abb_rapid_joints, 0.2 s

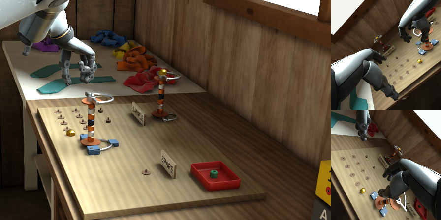R joints 117 37 -101 117 68 -55 93, 495 133 200, 1 -1 -100, 92 39 0, 38, tips 17 19 124, 26 74 125, 6 74 125, -13 40 66. L joints 14 39 16 144 52 -115 23, 441 300 240, -1 0 -100, -99 16 1, 96, tips 17 13 122, 29 -106 123, 6 -107 125, -18 -107 121. Torso joints 672. Base. Camera 116 -1359 630, 39 87 -32, 92 -39 7
T_ROB_R: MoveAbsJ [117.3,37.3,-101.2,116.6,68.4,-55.1,92.7], vmax, fine, tool0;
T_ROB_R: g_MoveTo 38.3;
T_ROB_R: Set_thumb [16.7,19.4,123.8];
T_ROB_R: Set_index [26.0,74.2,124.5];
T_ROB_R: Set_middle [5.6,74.2,124.7];
T_ROB_R: Set_ring [-13.1,40.5,66.2];
T_ROB_L: MoveAbsJ [13.8,39.1,16.0,143.7,51.5,-114.9,22.8], vmax, fine, tool0;
T_ROB_L: g_MoveTo 96.0;
T_ROB_L: Set_thumb [16.9,12.7,121.9];
T_ROB_L: Set_index [29.1,-106.0,123.5];
T_ROB_L: Set_middle [5.6,-106.9,124.6];
T_ROB_L: Set_ring [-18.0,-107.0,121.0];
Set_torso [671.9];
Set_base [0.0,0.0,0.0];

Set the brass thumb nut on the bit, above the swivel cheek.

T_ROB_R: MoveAbsJ [112.3,33.8,-103.9,114.9,60.7,-51.0,93.6], vmax, fine, tool0;
T_ROB_R: g_MoveTo 38.6;
T_ROB_R: Set_thumb [16.8,19.4,123.9];
T_ROB_R: Set_index [26.0,74.8,124.3];
T_ROB_R: Set_middle [5.6,74.9,124.8];
T_ROB_R: Set_ring [-13.3,40.4,66.3];
T_ROB_L: MoveAbsJ [13.9,39.1,16.1,143.7,51.6,-115.0,22.8], vmax, fine, tool0;
